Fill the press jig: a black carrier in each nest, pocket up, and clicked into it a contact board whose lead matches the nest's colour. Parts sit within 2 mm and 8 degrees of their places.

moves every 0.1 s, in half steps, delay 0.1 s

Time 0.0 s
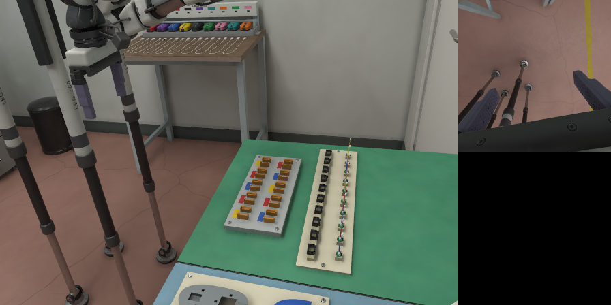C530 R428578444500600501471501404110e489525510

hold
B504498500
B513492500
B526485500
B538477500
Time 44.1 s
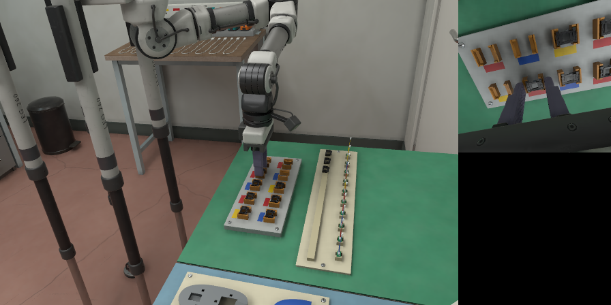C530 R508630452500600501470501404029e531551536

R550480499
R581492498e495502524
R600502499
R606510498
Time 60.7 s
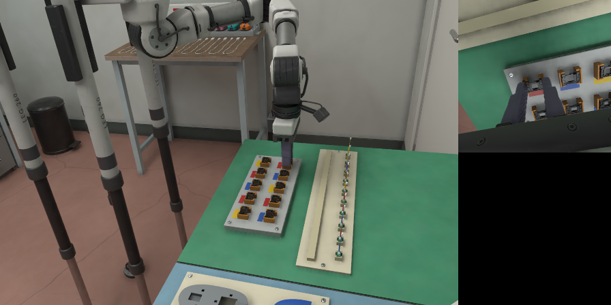C530 R525631461500600501470501404023e527550548

hold
R499500498
R500488500
R508474502
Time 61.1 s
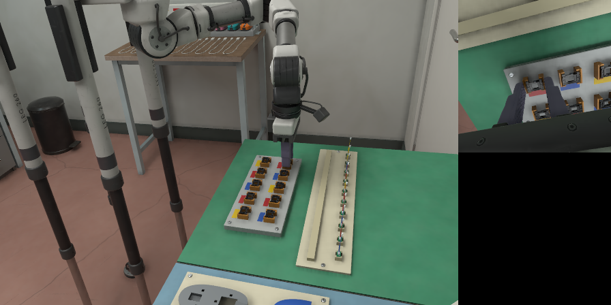C530 R525631460500600501471501404029e527550548

R536464512
R566462520500498500489
R591466527
R603470532500500500500
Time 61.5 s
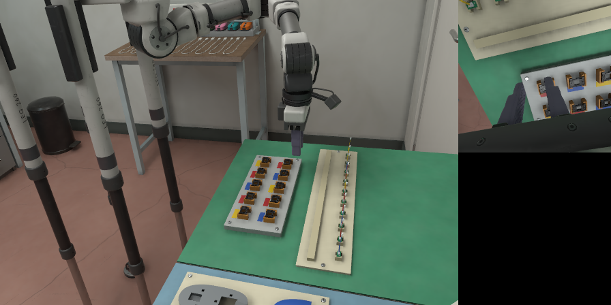C530 R534624463500600501471501404029e525547551

R604472531
R601476526
R590486509
R577494494
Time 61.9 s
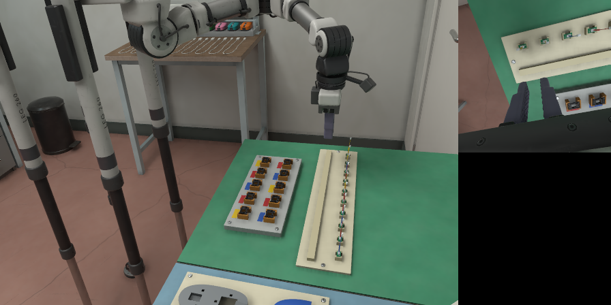C530 R554619470499600501471500404018e524545553

R555500488
R534502490
R515500494
R505500497
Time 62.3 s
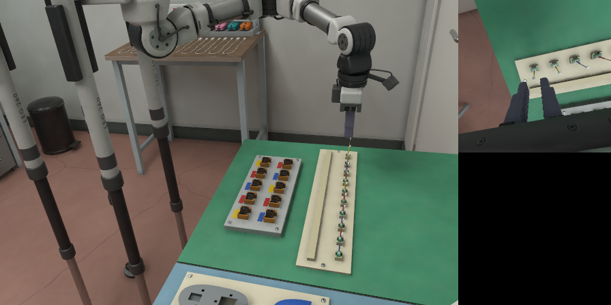C530 R564619468499600501471501404018e526546549

hold
hold
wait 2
R500508500
R500518500
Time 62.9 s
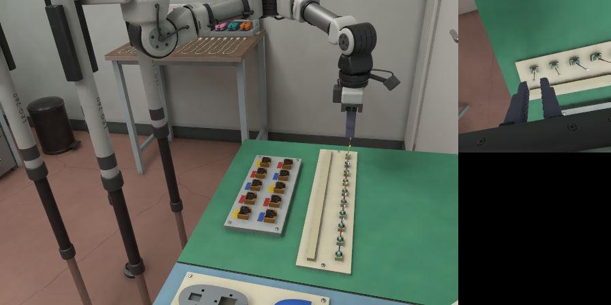C530 R565619468500600501471501404018e526546548

R500532500
R500542500
R500544500
R500540500
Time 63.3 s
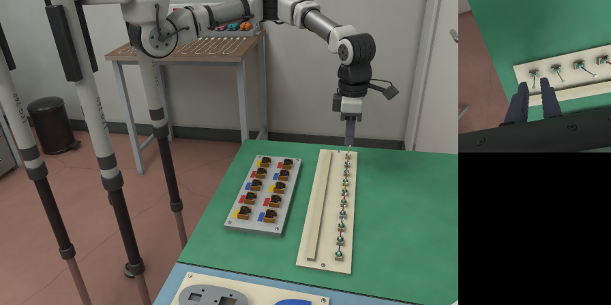C530 R565625468500600501471501404018e527549548

R498534501
R498526501
R501518502
R503510501
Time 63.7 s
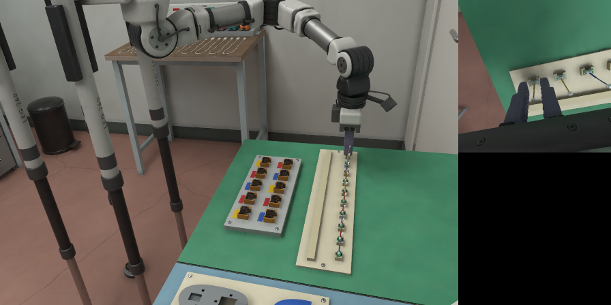C530 R564632468500600501471501404018e527552548

R500506500
hold
hold
R500500500500500500482
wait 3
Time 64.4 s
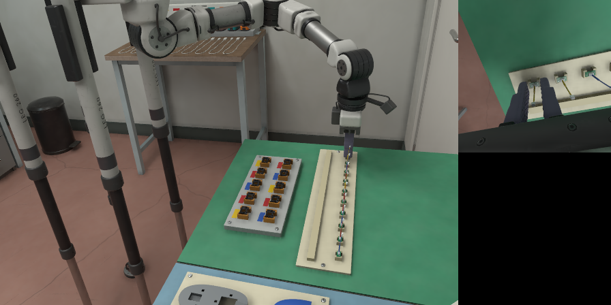C530 R564633468500600501471501404018e527553547

hold
hold
R500498500
R497486502
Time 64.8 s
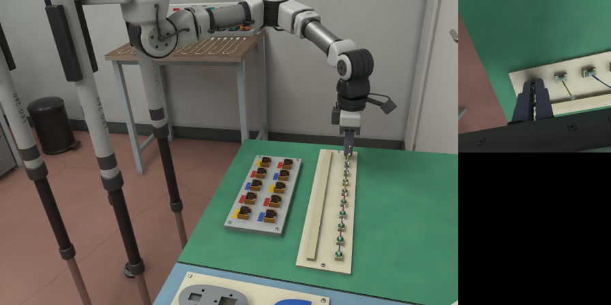C530 R564633468500600501471501404005e527553547

R488474502
R459470500
R427476497e489490522
R404484496e487488526
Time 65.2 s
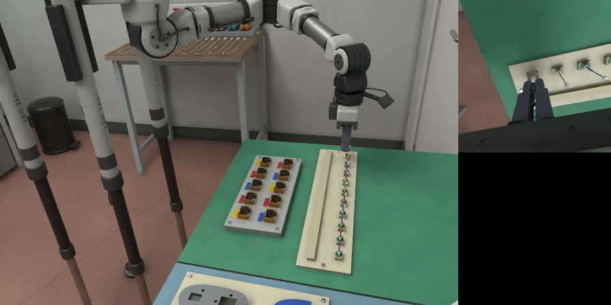C530 R561629468500600501471501404005e526550549

R392490496e488486520
R389492493e492486514
R389492493e495490507
R390496495e497494504
